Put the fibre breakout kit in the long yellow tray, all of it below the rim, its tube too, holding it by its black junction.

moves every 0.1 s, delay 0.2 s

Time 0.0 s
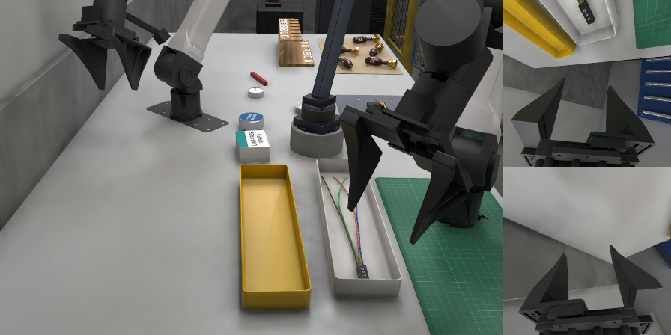C527 R440581486489586449591488460075 L536583376451575455576512437075

hold
L500500500499499501500
L500499501498498502500
L500499503495494504500
L500498507491490506486
L500499512488484506500
L500500516487479504485
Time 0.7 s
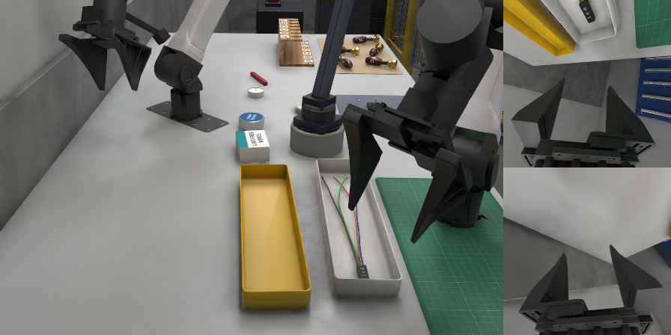C527 R440581486489586449591488460075 L536583376451572452578512439075

L501503519491476500500
L502507520496474497488
L504511519502475494500
L503515518509477492500
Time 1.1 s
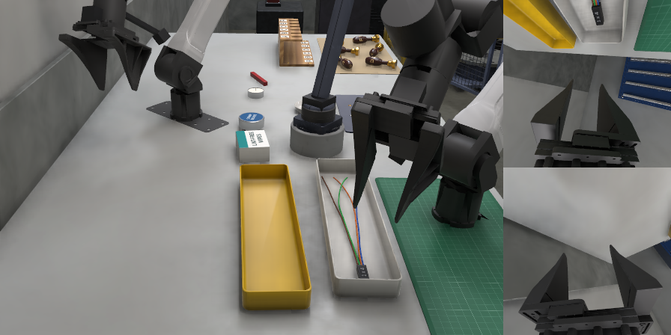C527 R440581486489586449591488460075 L536583382461562432590508457046

L501520514515481493500
L501526509518485494500
L501528505517490496500
L500524501512494498500
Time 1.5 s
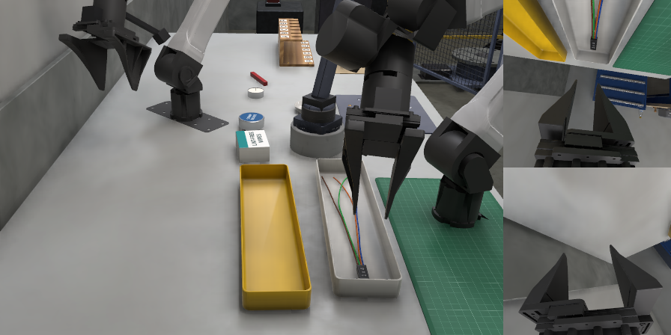C527 R440581486489586449591488460075 L537588388488571430599502486034

L498517499506497500500
L499511498
L500506499501499500500
hold
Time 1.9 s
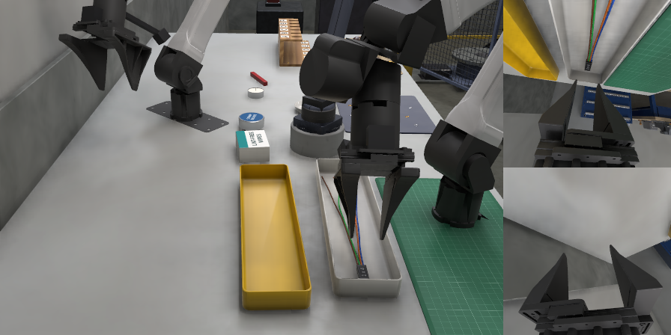C527 R440581486489586449591488460075 L537597389497581442600500496034

hold
hold
L500505498
L500508496500498500500
L499512494500497499500
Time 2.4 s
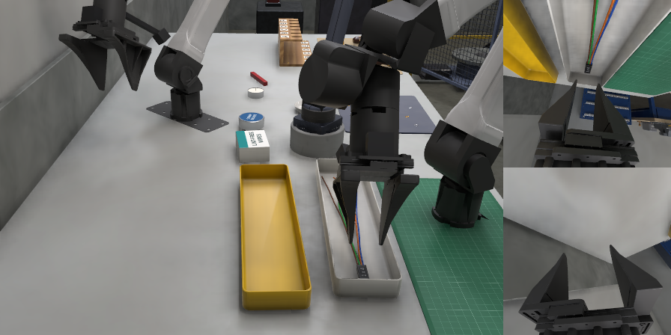C527 R440581486489586449591488460075 L537598389498582442600500496034

L499514493501497499496
L499516494500497499500
L500516496500498500495
L501513498
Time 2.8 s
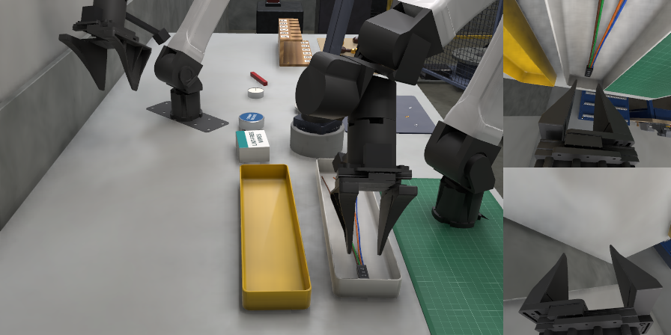C527 R440581486489586449591488460075 L537602387500582443600499499032

L501510499500499500500
hold
hold
L501502499
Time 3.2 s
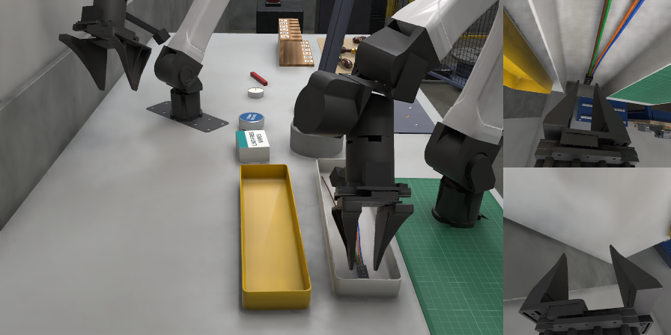C527 R440581486489586449591488460075 L537606386501582442600500501027

hold
hold
L501502500
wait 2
L501503500
L501504500500500500473
L502503499
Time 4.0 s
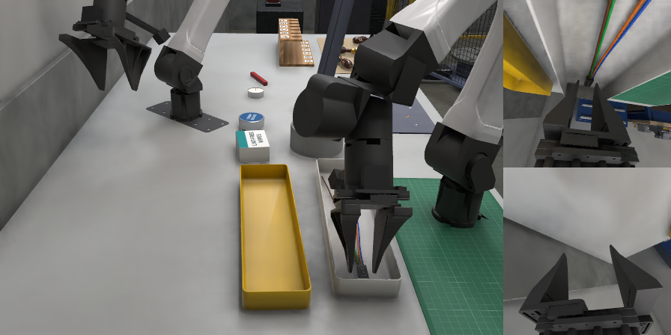C527 R440581486489586449591488460075 L536607386501582442600500501027

hold
hold
hold
L501497500
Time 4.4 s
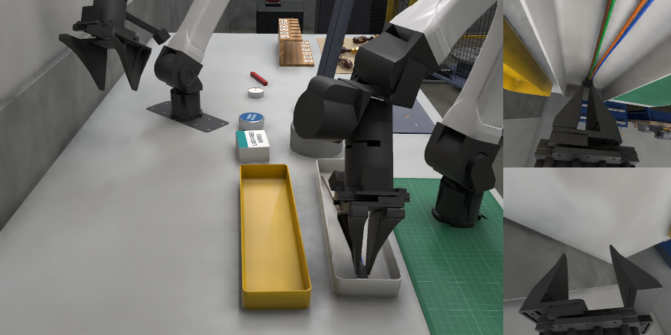C527 R440581486489586449591488460075 L536607386501582442600500501011

L501491501499500501500
L501478501497500504500
L500464500495500507500
L499453501493501509500
L499449503493501509500
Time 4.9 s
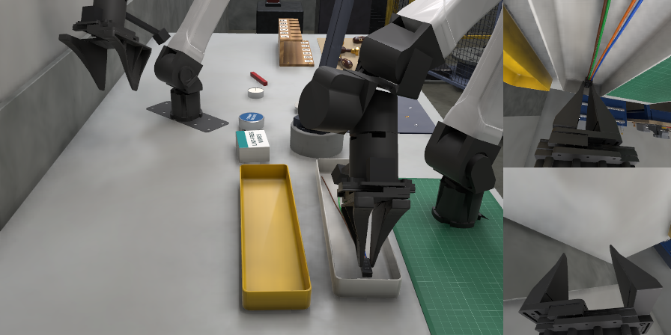C527 R440581486489586449591488460075 L537603386499581441600502501011

L500446505493501510500
L500443507494501511500
L501442510495502513500
L501440512495502514500
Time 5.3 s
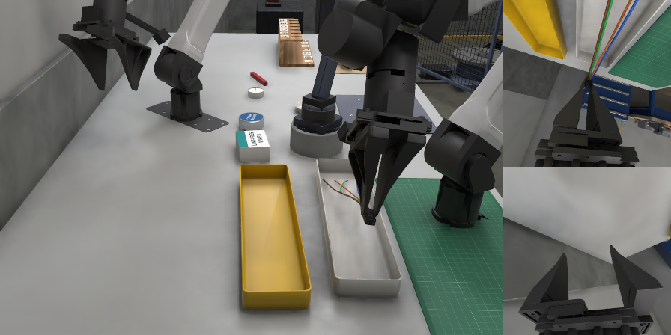C527 R440581486489586449591488460075 L536584387488575435599515499011

L501440514496502515500
L500440515497501515500
L497442514497501515500
L491446512497500514500
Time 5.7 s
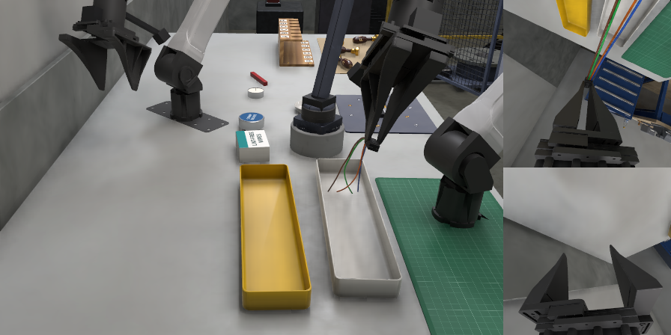C527 R440581486489586449591488460075 L536562392472568432594533494011

L479455508497499510500
L466466504497498505500
L457483498498496499500
L456496495498496495500
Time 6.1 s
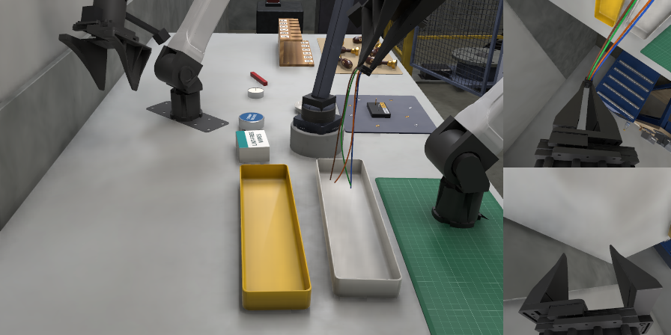C527 R440581486489586449591488460075 L531543396461560430588547492011

L461502494498496494500
L465504494499497495500
L473502495499498497500
L481500497499498498500
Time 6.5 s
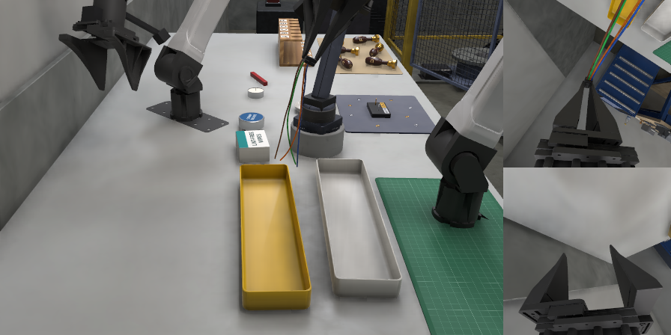C527 R440581486489586449591488460075 L516542395469560426591542495011

L488499497
hold
L497499499
hold
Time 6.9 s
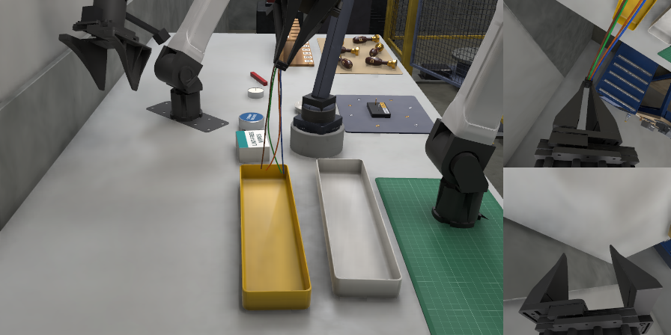C527 R440581486489586449591488460075 L509543394472560425592539497011

hold
hold
hold
hold
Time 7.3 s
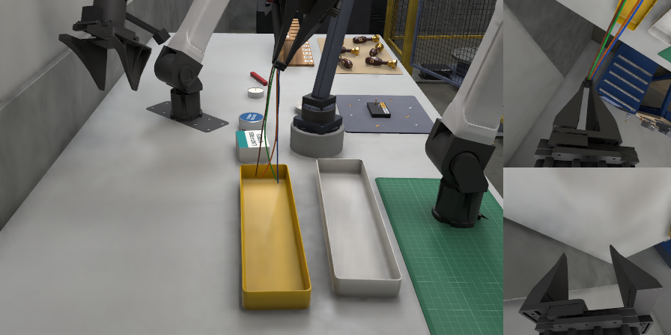C527 R440581486489586449591488460075 L509543394472560425592539497011

hold
hold
hold
hold
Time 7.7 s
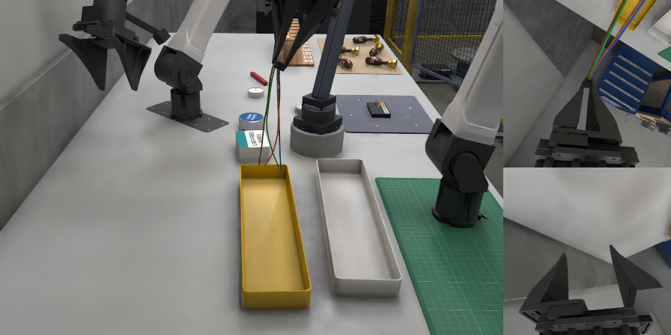C527 R440581486489586449591488460075 L509543394472560425592539497011

hold
hold
hold
hold
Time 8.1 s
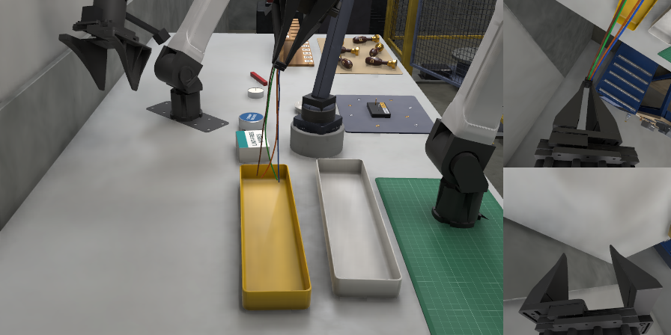C527 R440581486489586449591488460075 L509543394472560425592539497011

hold
hold
L498504500500500499500
L498511500500499497500
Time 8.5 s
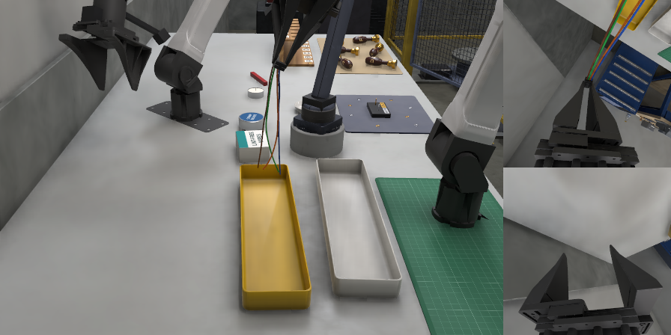C527 R440581486489586449591488460075 L509543394472560425592539497011

L499525499501498493500
L500538498501497489500
L500548495502497486500
L500551490502497486500
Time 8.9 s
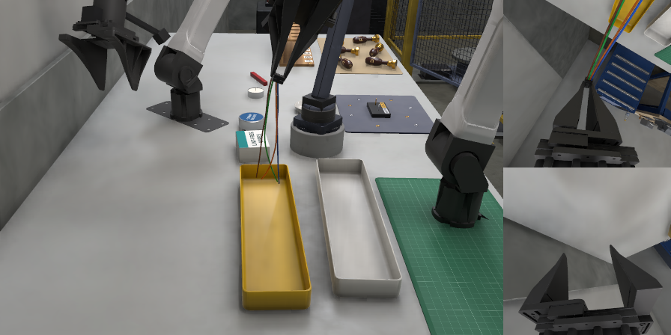C527 R440581486489586449591488460075 L509548394477562425594534499011

L500552484503497487500
L500552480504497487500
L500553478505497488500
L501554477506498489500
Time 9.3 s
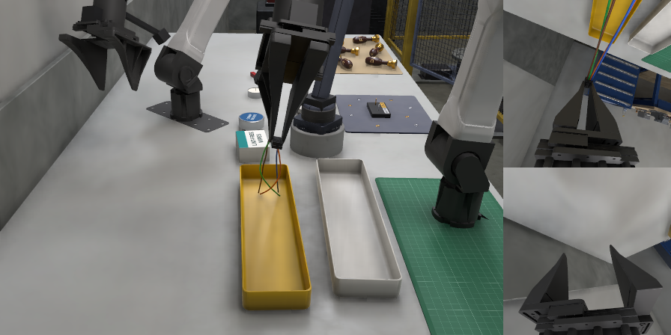C527 R440581486489586449591488460075 L509566390491567427599517503011

L502553481507499490500
L501552485509499492500
L500549491510499496500
L501545495510500498500
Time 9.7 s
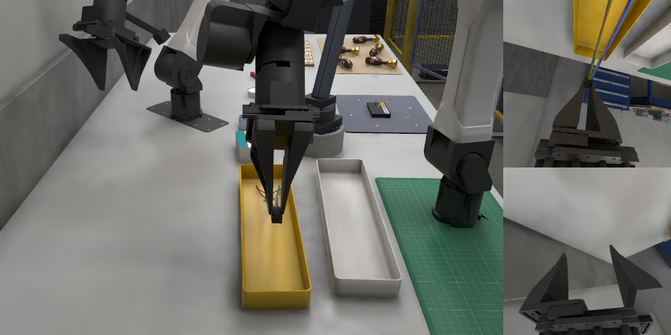C527 R440581486489586449591488460075 L509586382502573432600503506011

L502539498508500500500
L501533499506500500500
L501527500504500500500
L500520500
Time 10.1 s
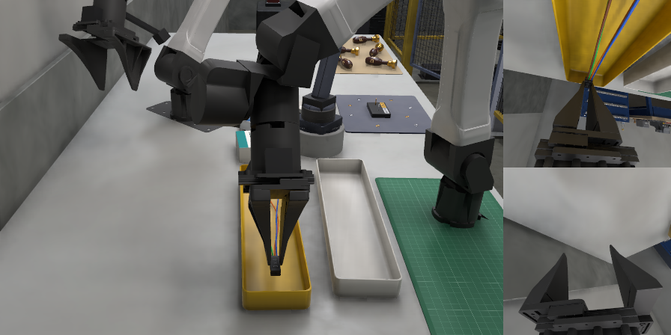C527 R440581486489586449591488460075 L509601380504580440600500507011

L501513500
L501508500
hold
hold
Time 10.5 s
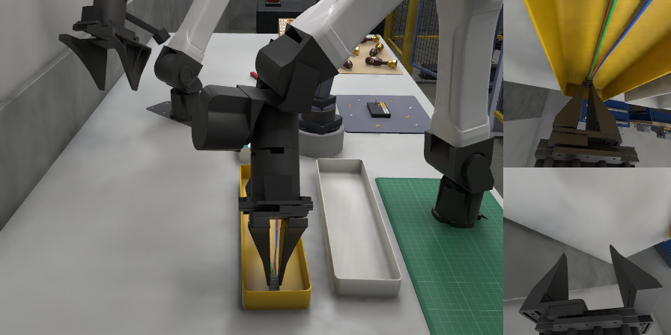C527 R440581486489586449591488460075 L509607380504581442600500507011

hold
L501503500501500499517
hold
hold
hold
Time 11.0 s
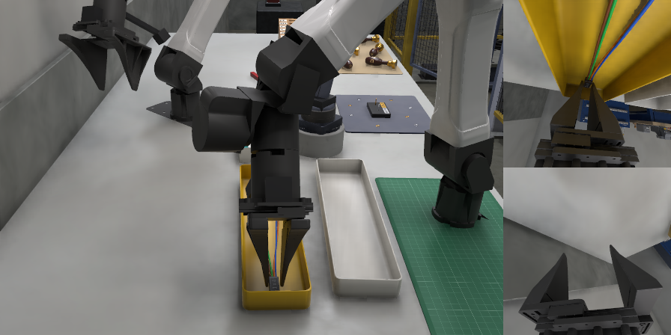C527 R440581486489586449591488460075 L509608380504581442600500507026

L501499501
L501496501
L501487502
L499476503500500501503
L499466506499500501511
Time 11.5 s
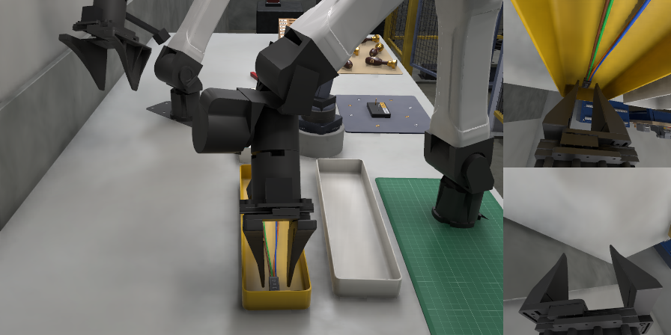C527 R440581486489586449591488460075 L509608380505582442600499507028

L500460510496500501500
L504459513493500500517
L508460515489500500500
L510463514486500499515
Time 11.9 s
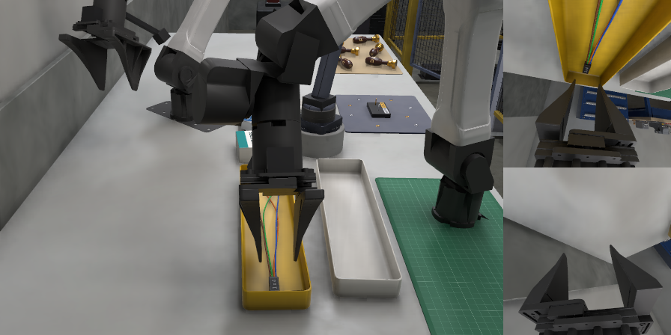C527 R440581486489586449591488460075 L509597382505581441600499507039

L510465514485500499500
L508472511487500500504
L506480508491500501500
L503488504494500501500
